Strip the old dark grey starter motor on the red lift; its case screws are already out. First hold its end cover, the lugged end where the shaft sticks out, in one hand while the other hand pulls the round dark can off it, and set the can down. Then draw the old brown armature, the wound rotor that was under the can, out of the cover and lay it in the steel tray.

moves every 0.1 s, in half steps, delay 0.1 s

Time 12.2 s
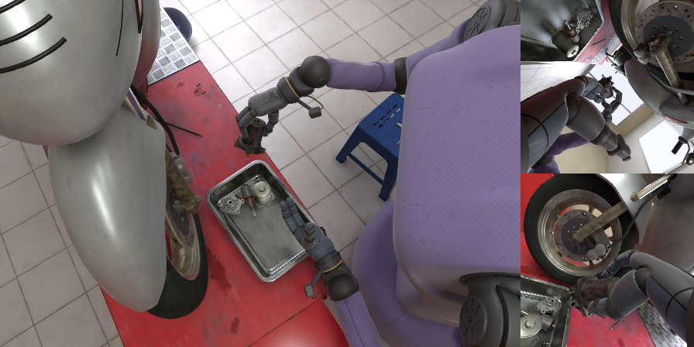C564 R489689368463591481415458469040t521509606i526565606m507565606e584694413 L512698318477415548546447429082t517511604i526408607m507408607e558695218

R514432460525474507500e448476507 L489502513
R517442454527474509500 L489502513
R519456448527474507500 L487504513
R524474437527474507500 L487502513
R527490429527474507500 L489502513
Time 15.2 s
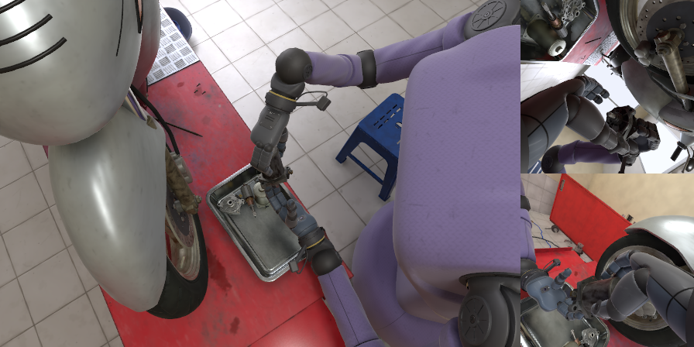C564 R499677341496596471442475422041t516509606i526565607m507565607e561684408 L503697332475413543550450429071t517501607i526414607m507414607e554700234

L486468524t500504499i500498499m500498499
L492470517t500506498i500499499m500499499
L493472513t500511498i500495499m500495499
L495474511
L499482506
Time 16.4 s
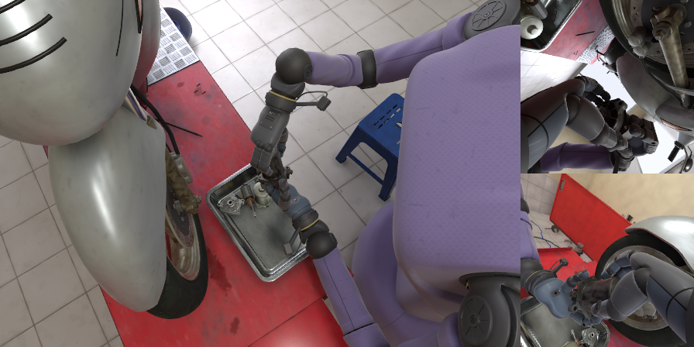C564 R499677341496596471442475422041t515509606i526565607m507565607e561684408 L500689337474413542551451429060t517498606i526423607m507423607e553701238

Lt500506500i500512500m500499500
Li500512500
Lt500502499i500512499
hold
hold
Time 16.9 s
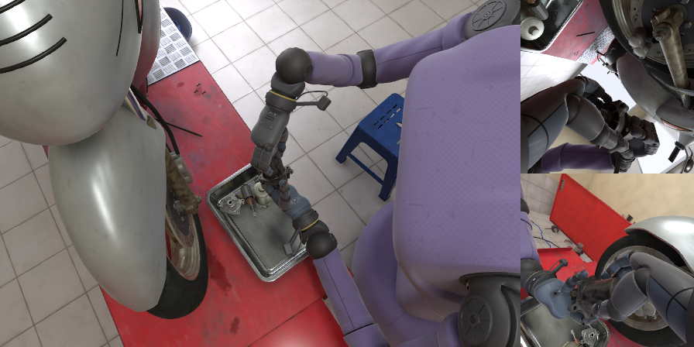C564 R500677341496596471442475422041t515509606i526565607m507565607e561684408 L500689337474413542551451430060t517504606i526428607m507428607e554701238

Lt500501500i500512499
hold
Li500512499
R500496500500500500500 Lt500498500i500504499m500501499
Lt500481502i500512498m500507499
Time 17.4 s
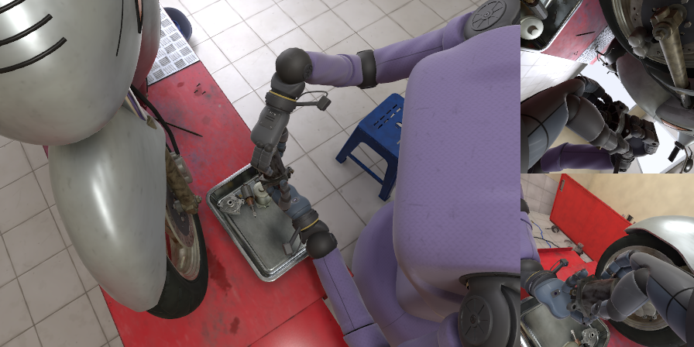C564 R500677341497596471442475422041t516509606i526565607m507565607e561684408 L500689337474413542551451430061t517505605i526429607m507429607e553701238

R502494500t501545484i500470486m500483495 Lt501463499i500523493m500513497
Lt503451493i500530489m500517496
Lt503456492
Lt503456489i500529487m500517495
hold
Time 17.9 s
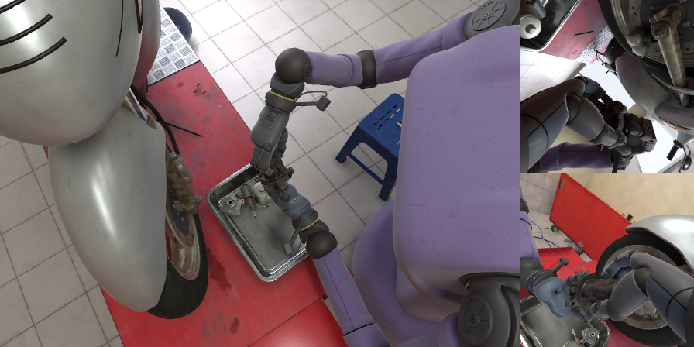C564 R499678341497596471442475423041t517509606i526565607m507565607e561684408 L500688337475412541552452429046t518495607i526434606m507434606e553701238

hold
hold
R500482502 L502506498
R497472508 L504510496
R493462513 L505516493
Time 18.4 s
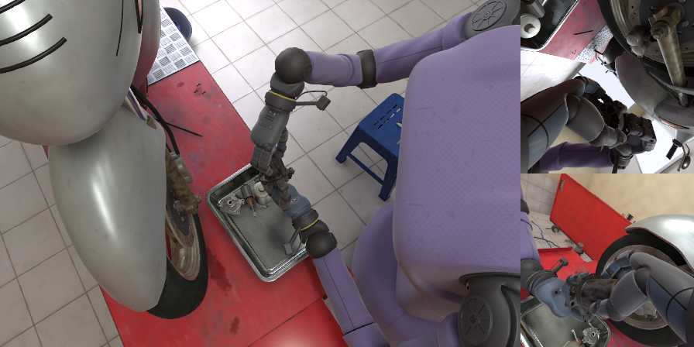C564 R499676342498596471442475422041t519509606i526565607m507565607e560684408 L500688337476412540552453429045t519495606i526434606m507434606e553701238

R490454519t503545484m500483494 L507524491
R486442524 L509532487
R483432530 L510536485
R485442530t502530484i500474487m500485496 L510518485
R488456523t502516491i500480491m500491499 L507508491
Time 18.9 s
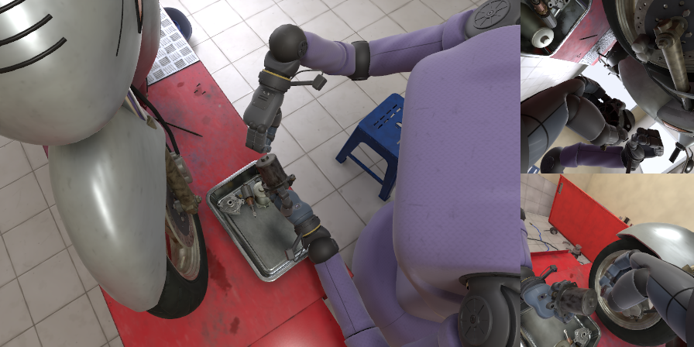C564 R496664347496596471442474422000t518542598i526547601m507547601e554677410 L501694334474413542551451430044t523493606i526434606m507434606e554701236

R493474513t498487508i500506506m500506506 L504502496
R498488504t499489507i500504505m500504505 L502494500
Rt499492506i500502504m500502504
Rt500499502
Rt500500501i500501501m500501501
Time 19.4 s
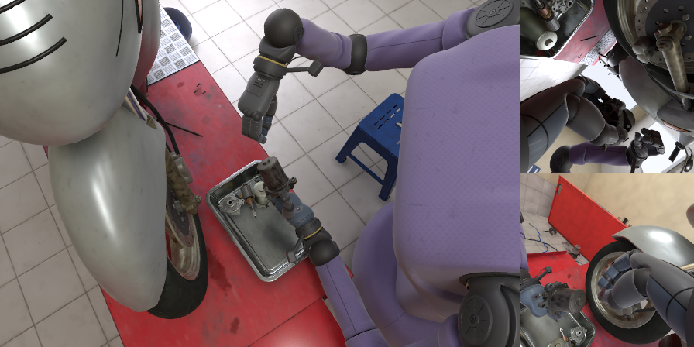C564 R495661349497596471442475422000t516532605i526548607m507548607e553674411 L502695334474413542551451430044t523493606i526434606m507434606e554701236

R507502493504502504500t500484500i500517500m500517500
R515508486509504509500t500472500i500529500m500527500
R520514482514506515500t500463500i500536500m500533501
R520516480514506515500t500471499i500528499m500527499
R518514480514506515500t500482498m500517499
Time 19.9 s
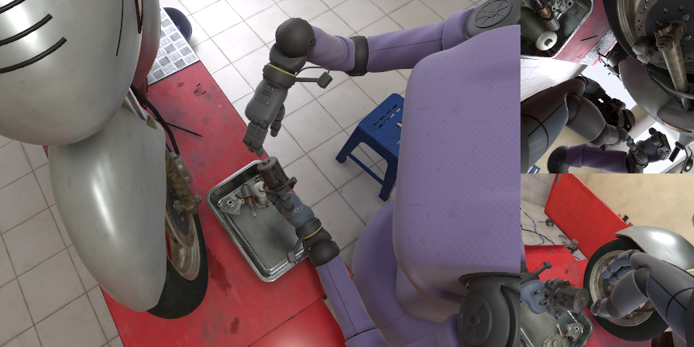C564 R498664345487597480441476423067t516498607i526581608m507581608e555676411 L502695334474413542551451430044t523493606i526434606m507434606e554701236

R518514480513506513500m500508499
R520514480513506513500
R520514480514506515500 Lt496459490i500529488m500516496
R518514480514506515500
R518516480513506513500
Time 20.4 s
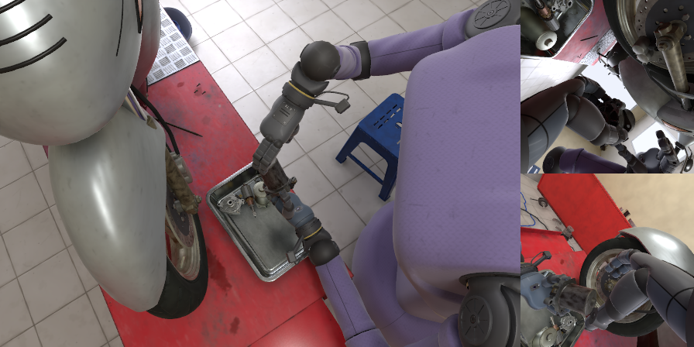C564 R502669341474596493440478423082t516492605i526589607m507589607e556679409 L502695334474413542551451430044t522493606i526434606m507434606e554701236

R515510486509504509500
R507502493504502504500
hold
hold
R494524501t500502501i500498500m500498500
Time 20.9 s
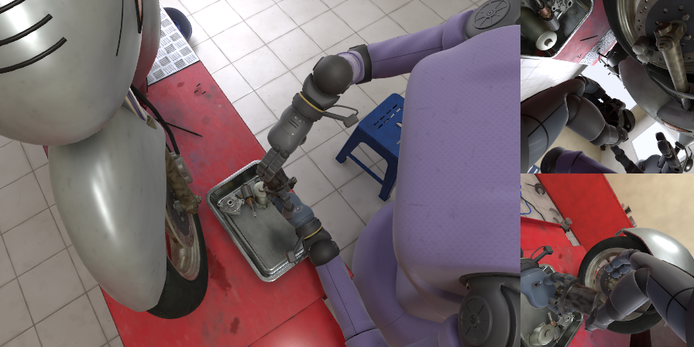C564 R503671339470595498439479423082t516491605i526589607m507589607e556680408 L502695334474413542551451430044t522493606i526434606m507434606e554701236

R484550502498500498500t500508501i500495500m500495500
R482558502
R486552499498502498500t501505500i500495500m500495500 Lt495459490
R490540499t500503500i500495500m500495500
R492526499t500504500i500495500m500495500
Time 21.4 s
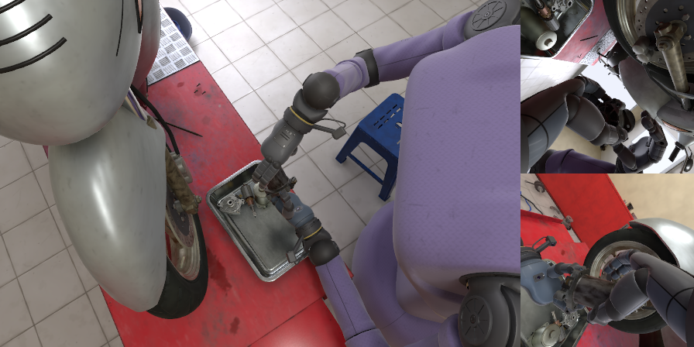C564 R499684339471596497438479424068t517499606i526583607m507583607e563685409 L502695334474413542551451430044t522493606i526434606m507434606e554701236

R498512498t500505500i500495500m500495500
Ri500495500m500495500
Rt500504500i500495500m500495500
Rt500504500i500495500m500495500
Rt500504500i500495500m500495500
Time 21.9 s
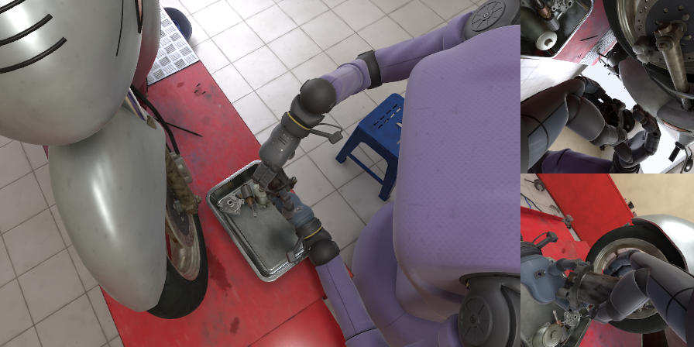C564 R499686339471596497438479424054t517505606i526575607m507575607e564686409 L502695334474413542551451430044t522493606i526434606m507434606e554701236

Rt500499500i500495500m500495500
Ri500495500m500495500
Ri500495500m500495500
Ri500495500m500495500
Ri500495500m500495500
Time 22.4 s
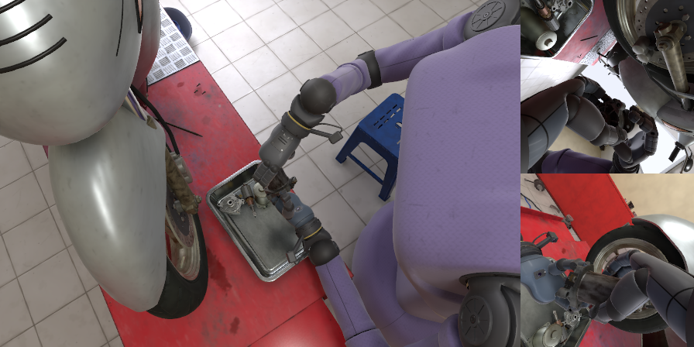C564 R499686339471596497438479424049t517504606i526568607m507568607e564686409 L502695334474413542551451430044t522493606i526434606m507434606e554701236

Ri500499500m500495500
Ri500501500m500495500
Rm500495500
hold
hold
Rm500494500
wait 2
Rt500508500i500494498m500496499
Rt501526497i500483494m500490497
Rt503542491i500473489m500484495
Rt504546487i500470486m500483494
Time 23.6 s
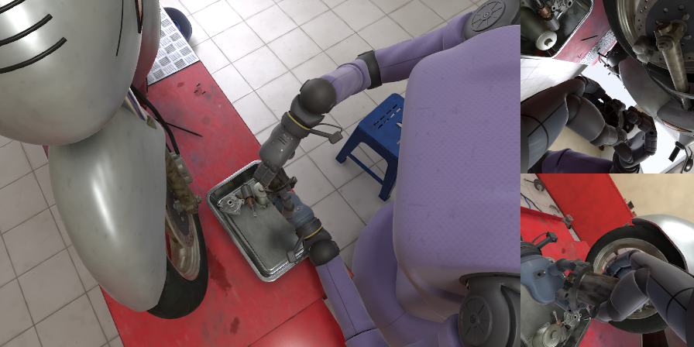C564 R499686339471596497438479424043t516506606i526565606m507565606e564686409 L502695334475413542551451430044t521493606i526433606m507433606e554701236

Rt505546486i500468485m500481494
Rm500480494
hold
Rt507545486
hold
L502498500t498478498i500516495m500508498
Lt499500500i500499500m500499500
L502496500t500502500i500498500m500498500
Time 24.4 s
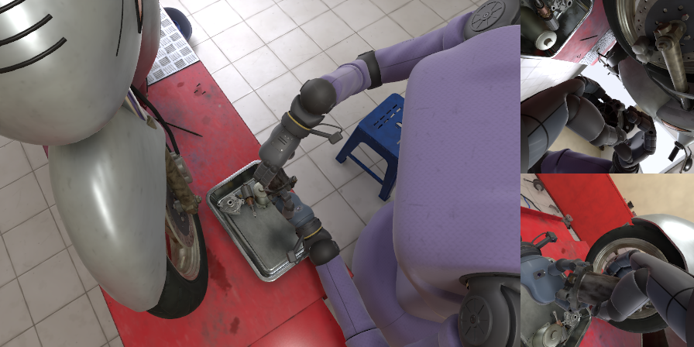C564 R499686339471596497438479424042t515508606i526565606m507565606e564686409 L502695334474413542552451430045t520494606i526433606m507433606e554701236

Lt500504500i500496500m500496500
L502494498498502496500t500509500i500488500m500487500
L506496495493502487500t498512499i500487500m500483500
R502494500 L510498495490504481500t497512498i500489500m500486500
Rt509545485 L511500493492504481500t497502499m500494500
